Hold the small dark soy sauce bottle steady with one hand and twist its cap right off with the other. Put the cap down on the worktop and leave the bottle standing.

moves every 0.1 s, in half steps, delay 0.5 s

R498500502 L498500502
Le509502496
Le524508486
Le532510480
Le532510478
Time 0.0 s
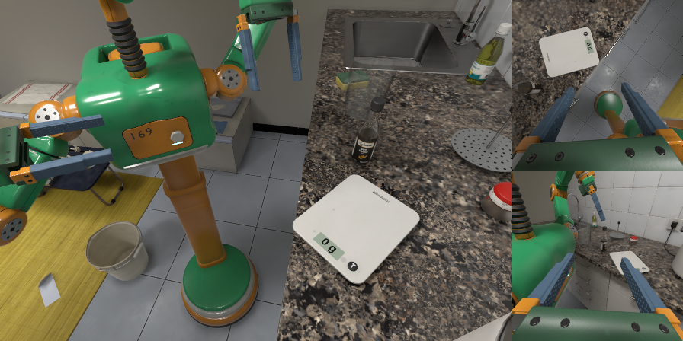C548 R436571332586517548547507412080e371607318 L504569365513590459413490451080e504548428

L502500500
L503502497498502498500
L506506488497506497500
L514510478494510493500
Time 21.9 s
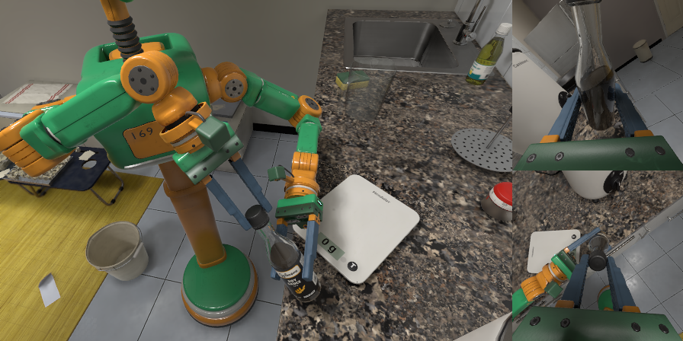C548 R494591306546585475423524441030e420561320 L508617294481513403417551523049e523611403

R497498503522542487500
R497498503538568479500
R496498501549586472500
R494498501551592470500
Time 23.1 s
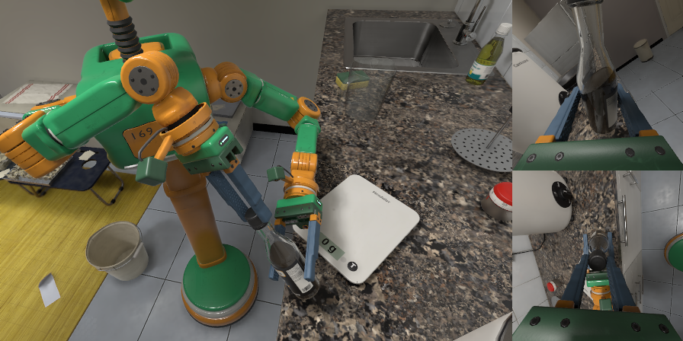C548 R494591306546585475434552555030e420561320 L508617294482513403417551522056e522612403

hold
L495500503500500498460
L495500503500500498460
L496498501500500500460
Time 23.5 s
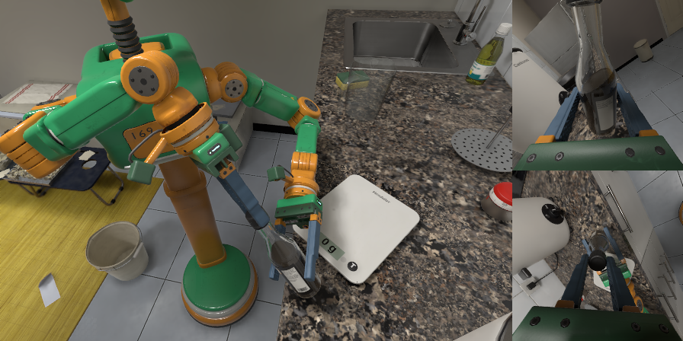C548 R494591306546585475451548572030e420561320 L508617294482513403417551522056e522612403

L496498501500502500490
L497498503500500500490
L497498503500500500490
hold
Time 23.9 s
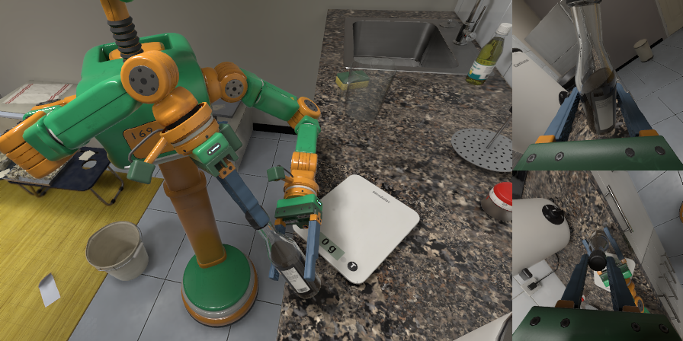C548 R494591306546585475450548572030e420561320 L508617294482513402417552522050e522613403

hold
hold
hold
hold
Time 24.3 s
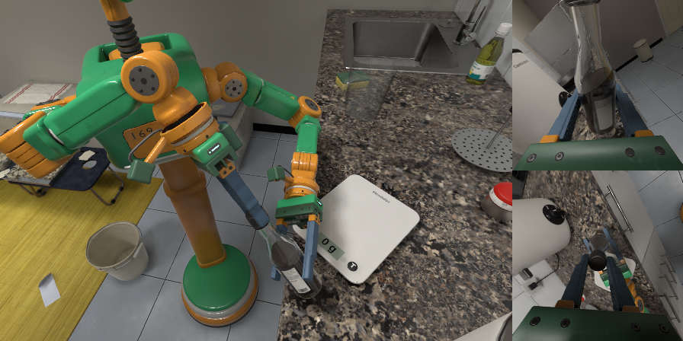C548 R495591306546585475451548572030e420561320 L508617294482513403417552522050e522612403

R495500503497492503500
R495500503489482505500
R495500503476458512500
R494498501464434521500
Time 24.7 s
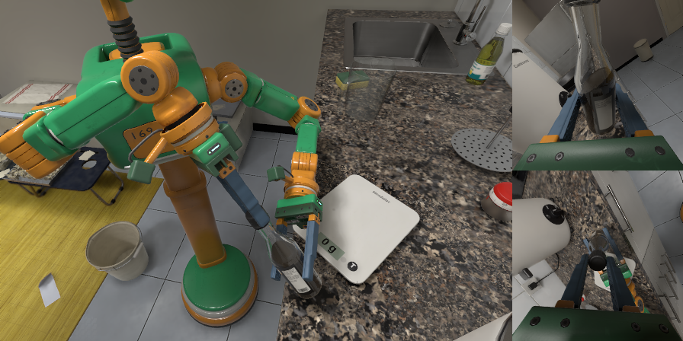C548 R495591306546585475451548572030e420562320 L508617294482513403417552522050e522612403

R494498501452418525500
R494498501447410528500
R495498503447408528500
R494500501447408528500
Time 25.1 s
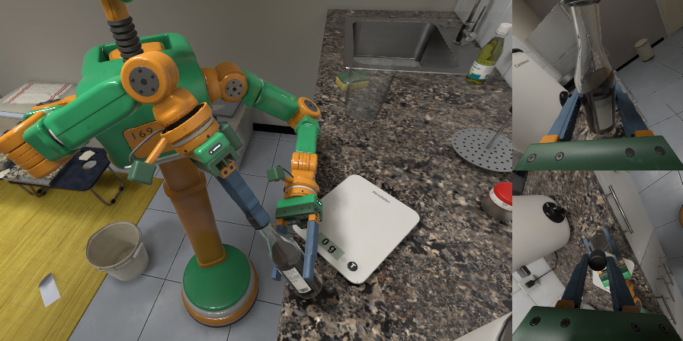C548 R495591306547585474444551565030e420562319 L508617294483513402417552521050e522613403

R494500501445408527500
R494500501445408527500
R494500499447410528500
R496500499447410528500
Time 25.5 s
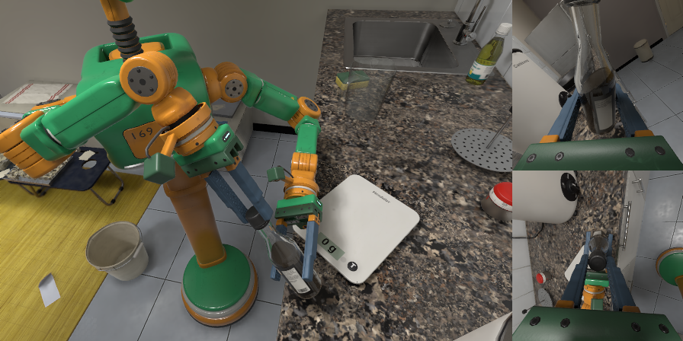C548 R495591306546585475413548502030e420561320 L508617294482513403417552522050e523612403

R496500501445410527500
R496500501444410525500
R496500499445408527500
R496498499445408527500
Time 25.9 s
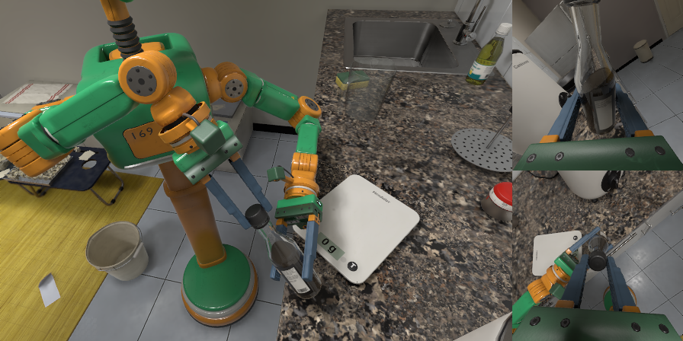C548 R494591307547585476430519431030e419560320 L508617294481512403418552522050e523612403

R496498499444410525500
R498500498444410525500
R498500498444408525500
R498498500444408525500
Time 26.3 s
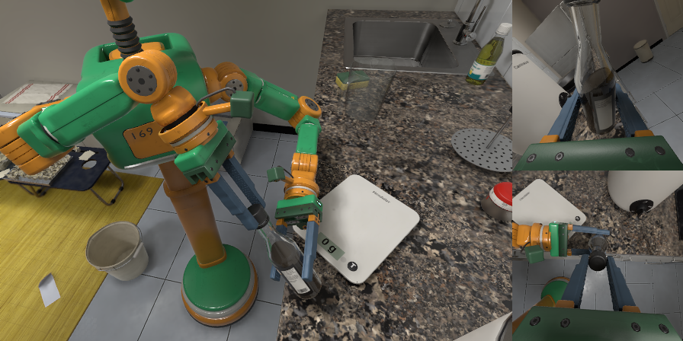C548 R494591307546586477490479403030e419560320 L508617294481512403418553522050e523612403

R498498500444408525500
R498498500446408524500
R498500500446408523500
R498500500446408523500
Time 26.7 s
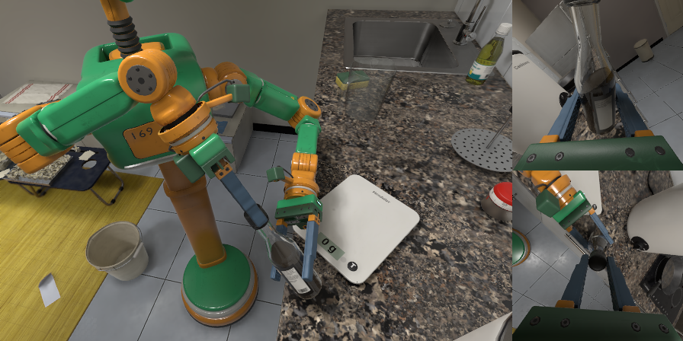C548 R494591307545586477557452434030e419559320 L508617294482513402418553522050e523612403

R498498500448408524500
R498498500448408524500
R497498503451414521500
R497498503457424520500
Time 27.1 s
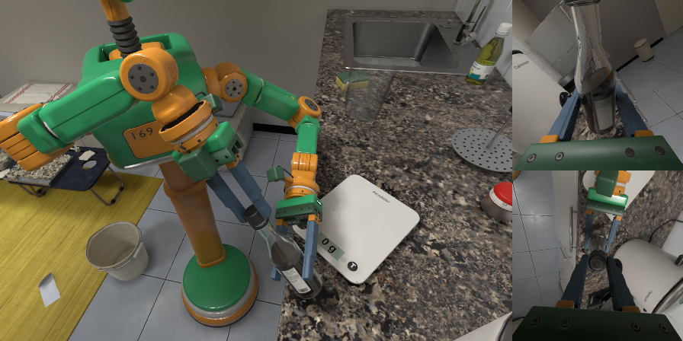C548 R494591307545586476589455505030e419559320 L508617294482513402418553522050e523612403

R494498501471448515500
R494498501483472508500
R495496503493488504500
R493496504
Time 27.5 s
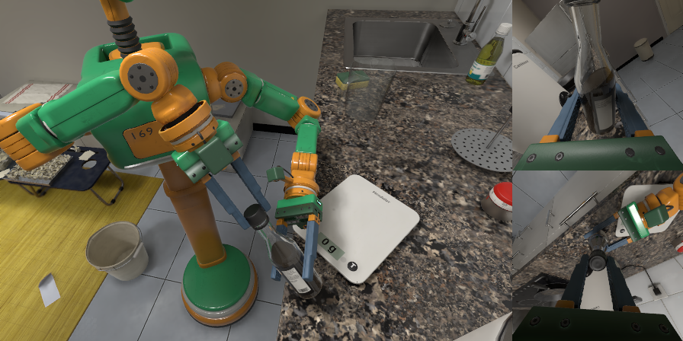C548 R494590307546585475567486573030e419559320 L508617294482513403418552522050e523612403

hold
hold
hold
R493492504
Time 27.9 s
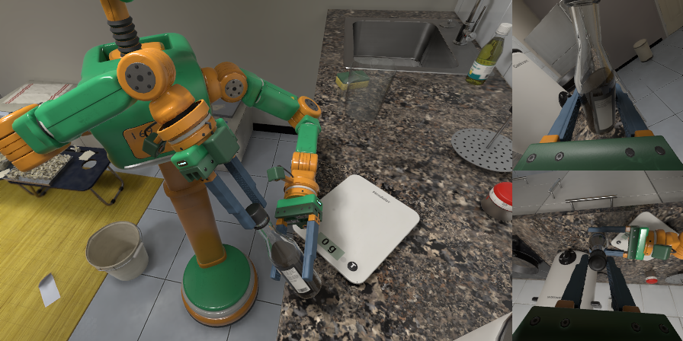C548 R494590307547585475539506592030e418558320 L508617294482513403417552523050e523612403

R489484507
R484476510
R480472511
R483480508 Le491516496
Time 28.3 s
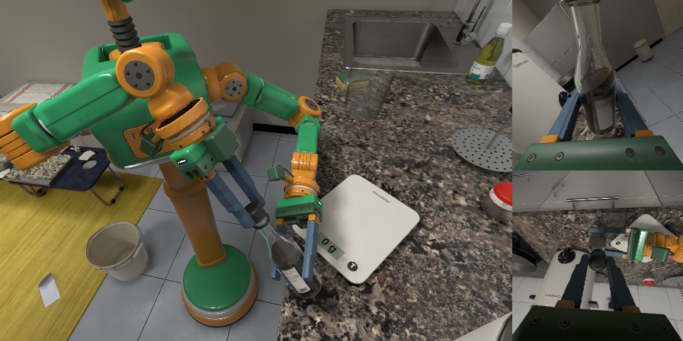C548 R494590307546585475539506592030e418558320 L508617294482513403417552523050e523612403

Le478534495
Le468542493
Le462544488
R497500503 Le455546483
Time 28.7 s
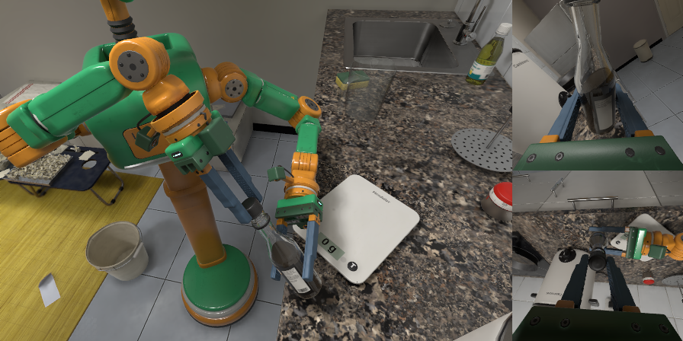C548 R492586308546585475539506592030e417556321 L508617294482513403417551523050e523612403

Le450548478
Le447544473
Le448538469
R497498503502500498500 L498498502e466522477
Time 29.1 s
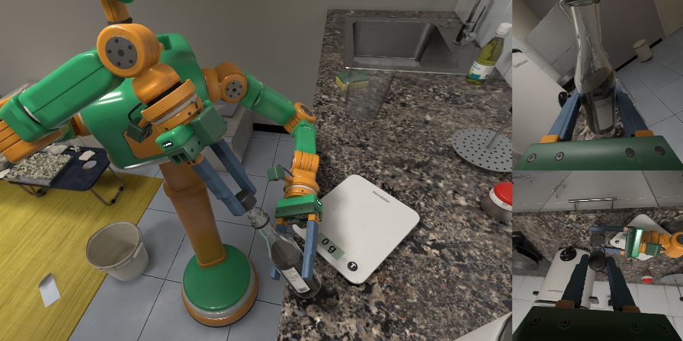C548 R491584308546585475539506592030e417555321 L508617294482513403417551523050e517620402

R497496503503498495500 L501498504
R497496503503498495500 L508498510500496500500
R497500505503500495500 L517498521500492502500
R497500505509512494500 L533498536499488506500
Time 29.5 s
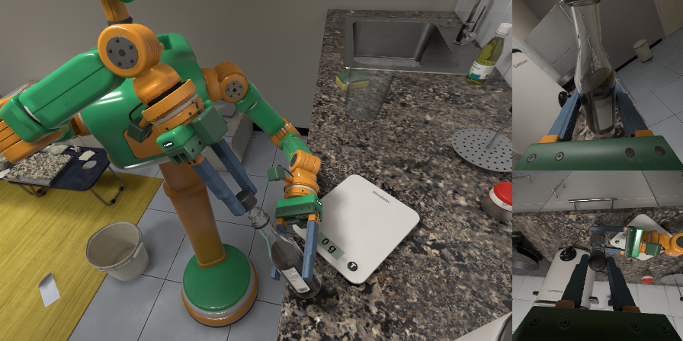C548 R491584308546585475539506592030e417555321 L507617294481513403417551523050e505629397

R497500503517524492500 L548498549498484509500
R500506502526542488500 L563500562498480511500
R504514501533556484500 L571500568499476513500
R510528500537564483500 L576500571499474513500
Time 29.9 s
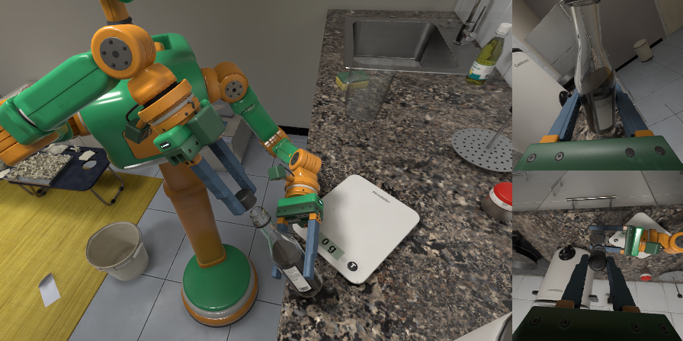C548 R491584308549584477538503592030e415556320 L509617295483513402417551521050e504630399

R516540500539566483500 L576500573499474513500e480496537
R522550499541568481500 L578500573499474513500
R526556498541568481500 L578500573499474513500
R528560498541568481500 L574500574499474513500
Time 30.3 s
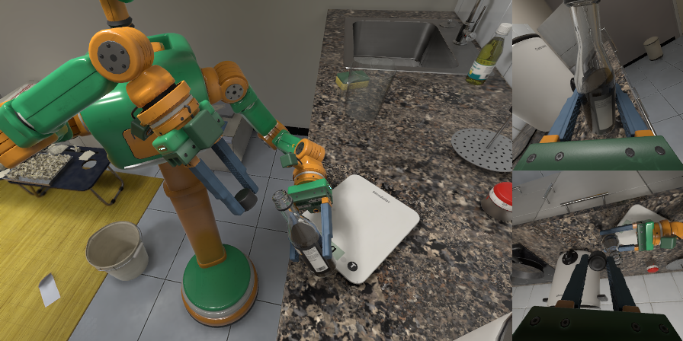C548 R491585309550584478558487580030e416557320 L521617307495512401411545510050e502629409

R531562499541568481500 L571500576499472515500
R531562499541566481500 L563500580499470515500
R529560500541568481500 L554502584499470515500
R528560498541568481500 L542502587497468515500
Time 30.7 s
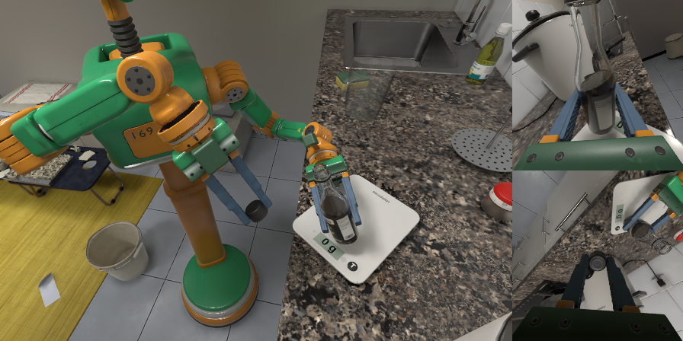C548 R496594308549584477584461536030e419562319 L538617322512512401407536493050e498628417

R528560498540568479500 L535500591498468517500
R528562498540568479500 L529500592498466517500
R528564498541568481500 L527500594498466517500
R524570499541568481500 L525502595498466517500
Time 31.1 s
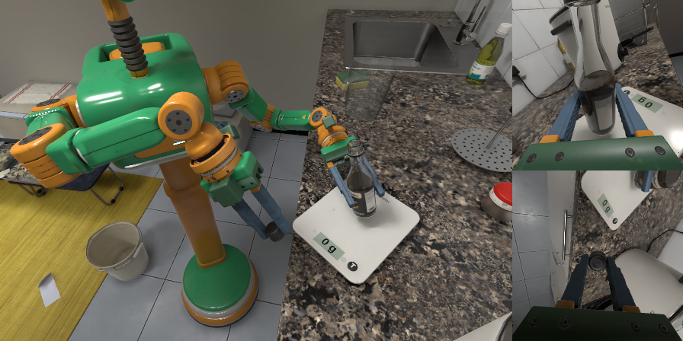C548 R503608308549584477582447479030e424569320 L552618339530513405407527475050e494626423

R516574500541568481500 L525502595498466517500
R508566500541568481500 L525502591498468517500
R502556500541568481500 L524502587499470515500
R498538500539564481500 L519510574499474513500
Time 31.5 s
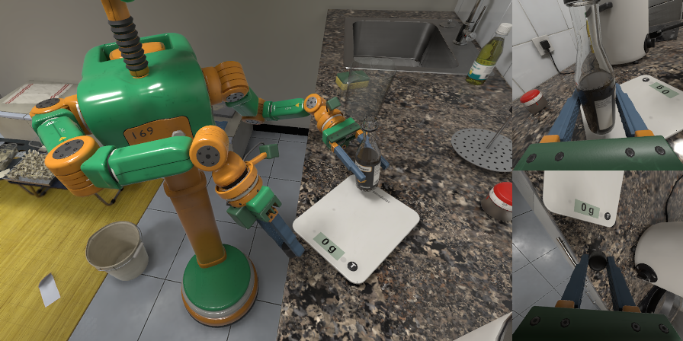C548 R510621307549584478550451429030e430577323 L560618358549517415413516453050e485624429

R496520501537560483500 L513522557498478511500
R496506501528546488500 L506534536499486506500
R496500501519530492500 L502540518
R496498501509516496500 L499532506500498502500
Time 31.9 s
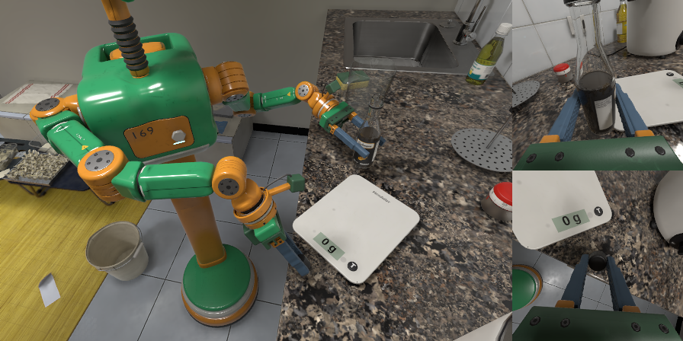C548 R514636307549584477501473404030e433586326 L566619378565523428425505434050e479621434

L498520502
L496508501
hold
hold
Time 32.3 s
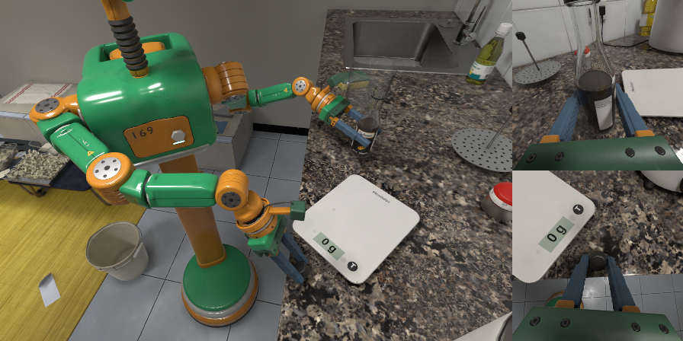C548 R514640307550584477462497407030e433588326 L568624388572527436434500425050e476622433

hold
R497500503
R497504503
R496506501
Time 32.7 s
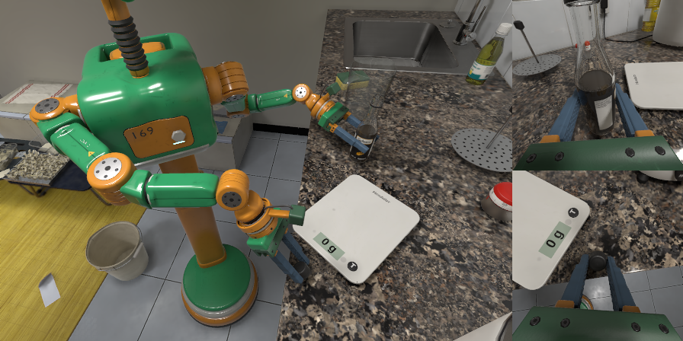C548 R514640306549584477458500409030e433588327 L569628388572528437434500425050e475623432

R494508501
R494508501
R496508501
R497508503
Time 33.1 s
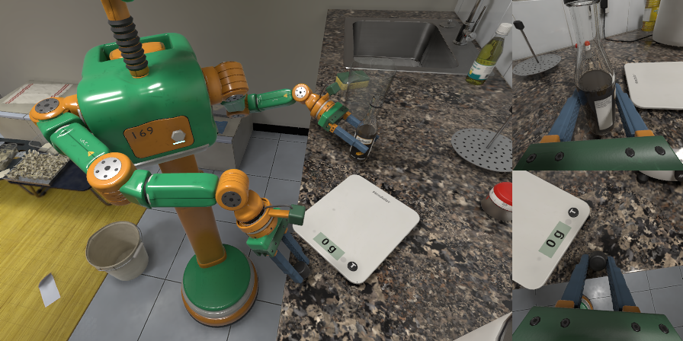C548 R514640307549584477458500409030e434589327 L569628388572528437434500425050e475623432

R497508503
R497508503
R496508501
R496498501
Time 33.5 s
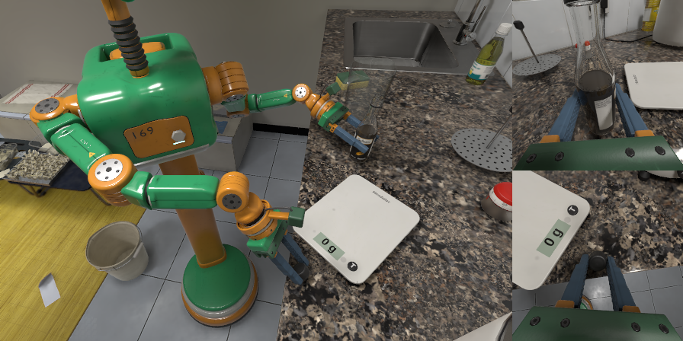C548 R514642306549584477458500409030e434590327 L569628388572528437434500425050e475623432

hold
hold
hold
hold
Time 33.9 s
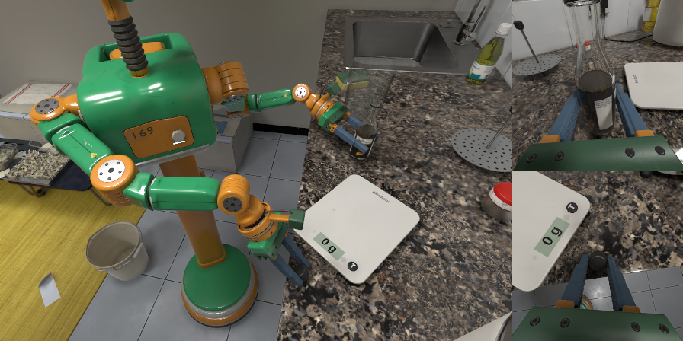C548 R514644307550584477458500409030e434590327 L568628388572528437434500425050e475623432

hold
R495500503500500500516
hold
hold
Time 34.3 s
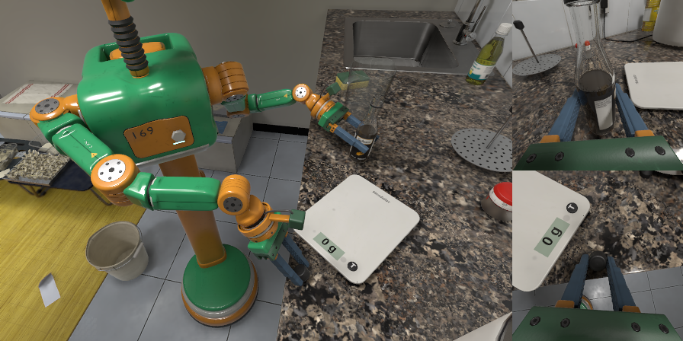C548 R515644306549584477458500409030e434590327 L569628388572528437434500425050e475623432

hold
hold
R492494502
R489488505
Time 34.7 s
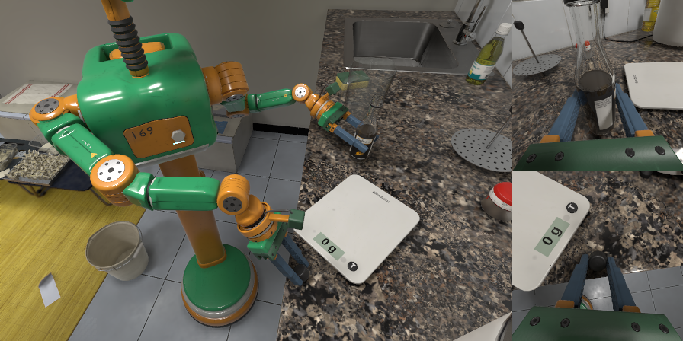C548 R514644307549584477458500409045e434590327 L569628388572528437434500425050e475623432

R479474509
R471458515
R463448517
R461446517
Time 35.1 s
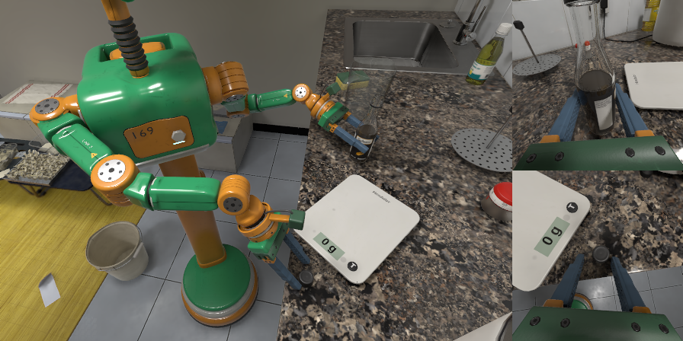C548 R514644307549584477458500409046e433590327 L569628388572528437434500425050e475623432

R463446517
R465448516
R472462512
R483478508
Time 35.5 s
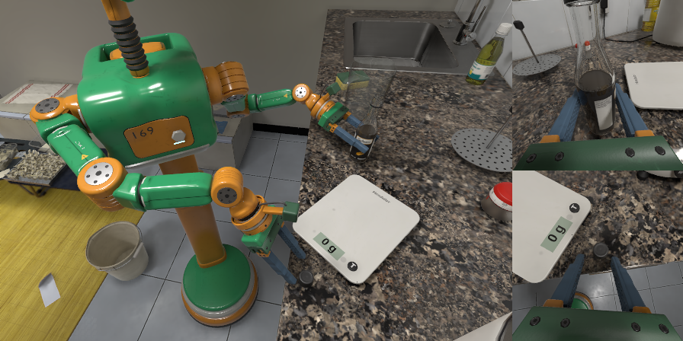C548 R511637308550584477458500409046e428586321 L569628388572528437434500425050e475623432

R491490506
hold
hold
hold
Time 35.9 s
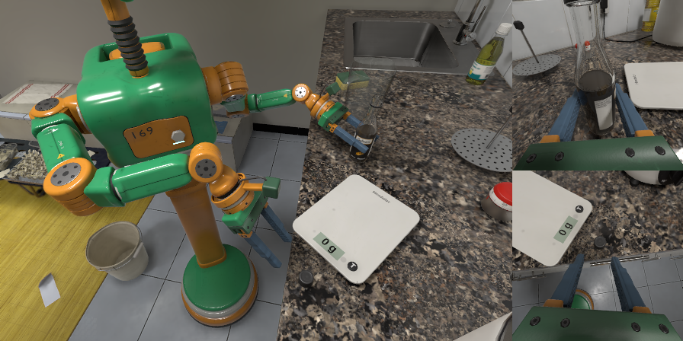C548 R504626311550583477458500409046e423581317 L569628388572528437434500425050e475623432

R496500501
L496500501
L496504501
L496506501
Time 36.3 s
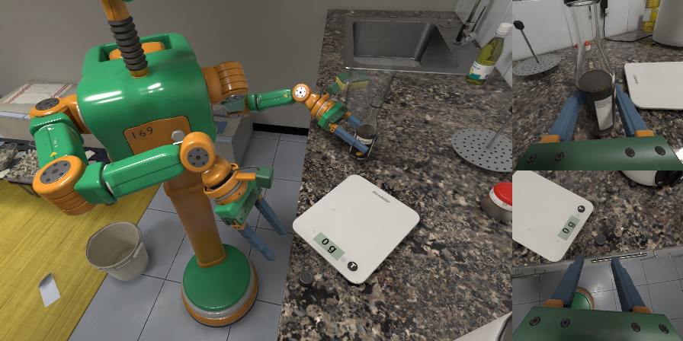C548 R503624312550584477458500409046e422580316 L569628388572528437434500425050e475623432

L496508501
L498508500
L498506500
L497506503
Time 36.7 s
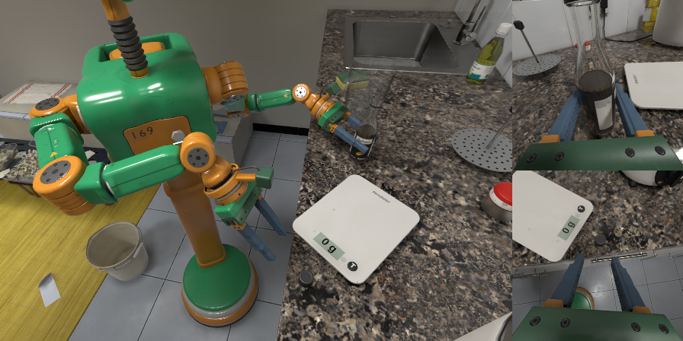C548 R502624312550584477458500409046e422580316 L569629388572528437434500425050e475623432

L497508503
L496498501500500500500
hold
hold
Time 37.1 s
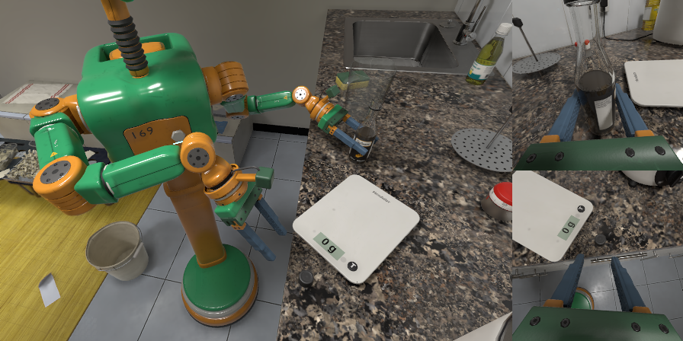C548 R502624312550584477458500409046e422580316 L569631388572528437434500425050e475624431

L498500502
hold
hold
L496498501500500500530
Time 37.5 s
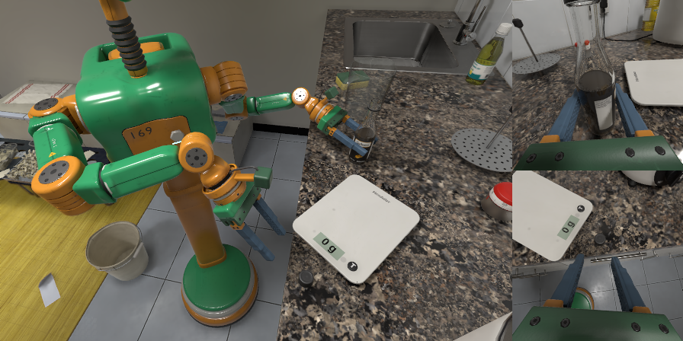C548 R502624312550584477458500409046e423580317 L568631388573527437434500425050e475624431

hold
hold
hold
hold
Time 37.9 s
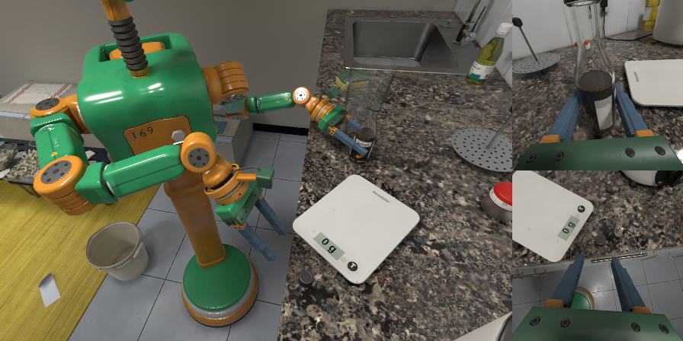C548 R502624312550584477458500409046e422580316 L569631388572527437434500425050e475624431

L495498503500500502500
L489494507502500502500
L481486515505500503500
L471476525506500507500
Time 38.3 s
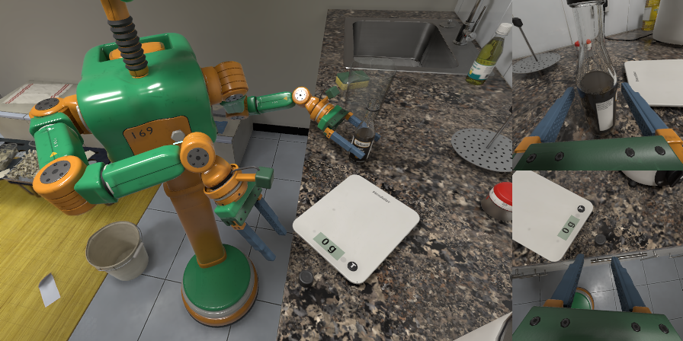C548 R502624312550584477458500409046e422580316 L569631388572527437434500425080e475624431

L460466534507500511500
L453462539508500510500e477476517
L450460542510500510500e483488506
L452460540510500510500e489492505
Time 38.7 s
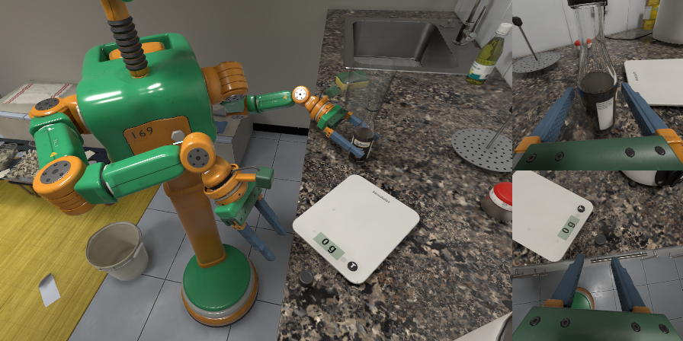C548 R502624312550584477458500409046e422580316 L568630389572529437434500425080e474622433

L457464536508500510500e495492507
L464470531506502509500e501492506
L476480520503502505500e505498503
L486490511e506502499
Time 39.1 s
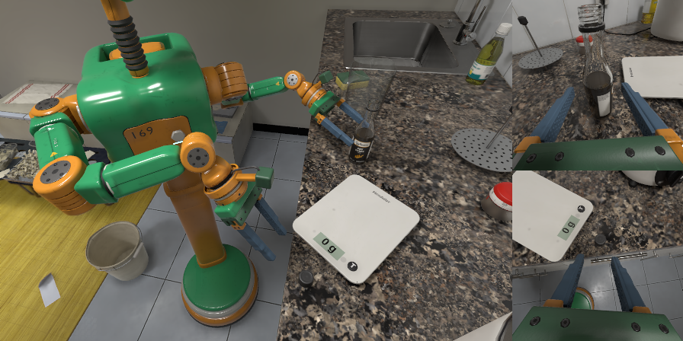C548 R502624312550584477458500409046e422580316 L559623397570538440435500424080e469617437

L493496504500500502500e506504499
hold
hold
hold
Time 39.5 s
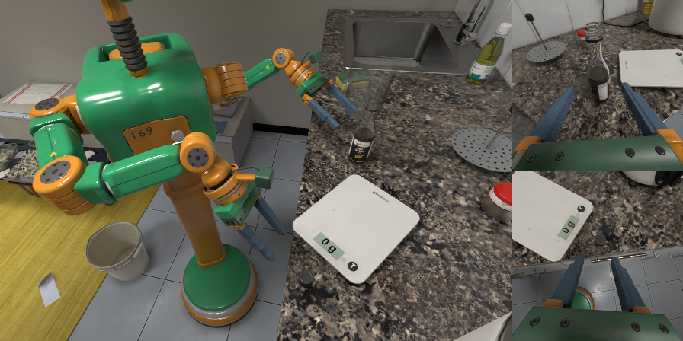C548 R502624312550584477458500409046e423580317 L551615404567546442434500425080e468615438

hold
hold
hold
hold
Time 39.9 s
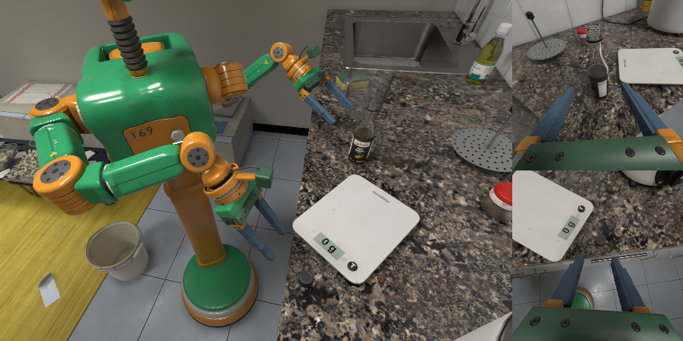C548 R502624312550584477458500409046e423580317 L550615404566548442434500425080e468616438

hold
hold
hold
hold
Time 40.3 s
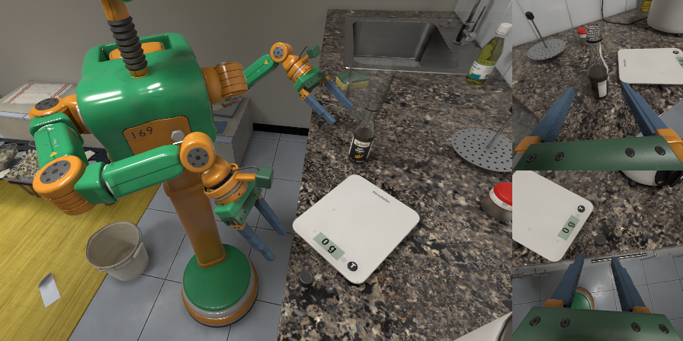C548 R502624312550584477458500409046e423580317 L550615404566548442434500425080e468616438

hold
hold
hold
hold
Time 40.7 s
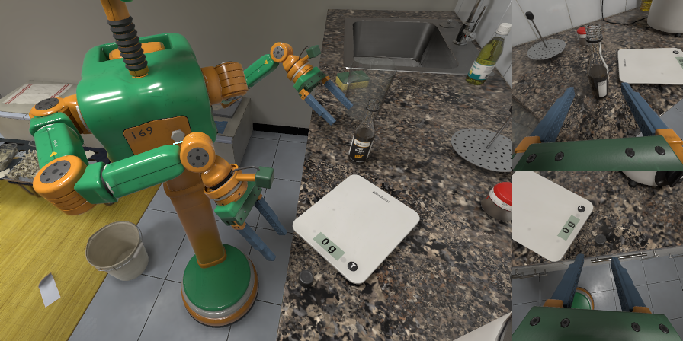C548 R502624312550584477458500409046e423580317 L550615404566548442434500425080e468616438

done
